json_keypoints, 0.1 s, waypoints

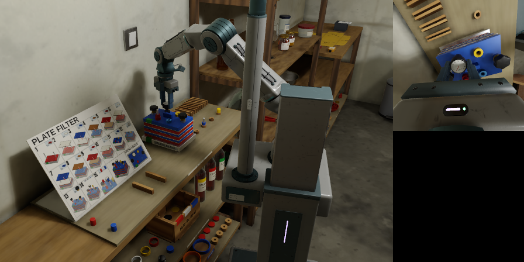R 300 541 172, 1 0 -100, -52 -86 -1, 38. Base. Camera -1087 77 833, 85 20 -48, 23 -97 0
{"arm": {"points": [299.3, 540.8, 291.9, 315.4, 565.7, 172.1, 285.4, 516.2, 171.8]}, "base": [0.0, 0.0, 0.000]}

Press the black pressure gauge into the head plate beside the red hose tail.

{"arm": {"points": [299.9, 540.0, 285.7, 313.1, 561.0, 165.9, 288.7, 519.7, 165.5]}, "base": [0.0, 0.0, 0.001]}
